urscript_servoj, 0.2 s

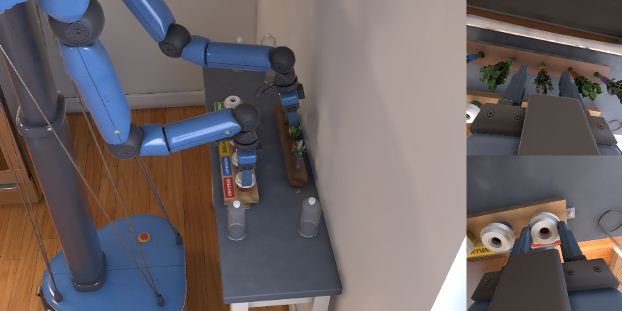R joints -9 2 96 0 -97 9, 451 -158 924, 2 0 -100, 0 -100 0, 46. L joints -22 28 68 -4 -86 22, 613 18 979, 21 0 -98, 0 -100 0, 54. Torso joints 835. Base. Camera 309 -1296 2147, 7 71 -71, 100 -9 0
servoj([-0.1567, 0.0406, 1.6776, -0.0023, -1.7016, 0.1591]) # right
rq_move(130) # right
servoj([-0.3853, 0.4956, 1.1924, -0.0752, -1.4929, 0.3853]) # left
rq_move(108) # left
set_torso([0.835])
set_base([0.000, 0.000, 0.0000])

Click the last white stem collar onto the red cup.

servoj([-0.1517, 0.0487, 1.6231, 0.0056, -1.6710, 0.1507]) # right
rq_move(151) # right
servoj([-0.3843, 0.5037, 1.1763, -0.0744, -1.4873, 0.3846]) # left
set_base([0.000, 0.000, 0.0001])
